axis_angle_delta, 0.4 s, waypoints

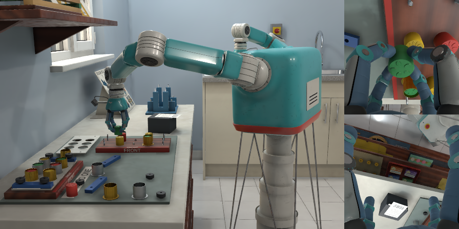R 281 -265 257, 0 0 -100, 0 100 0, 126, tips 0 -73 123, 72 0 123, 0 72 123, -72 0 123. L 528 366 99, 0 0 -100, 96 -27 0, 26, tips 0 18 122, 20 0 122, 0 -21 122, -20 0 122. Base. Camera -459 1517 457, 53 -83 -20, -85 -53 -2

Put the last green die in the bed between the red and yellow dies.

right position: 0.0 0.0 0.0
left position: -0.9 -8.4 -0.4; rotation: -0.27 0.55 -0.79 0.5; gripper: 1.2; thumb: 0.0 -1.1 -0.5; index: -1.6 0.0 -0.8; middle: 0.0 1.6 -0.8; ring: 1.7 0.0 -0.8
base: 0.0 0.0 0.0
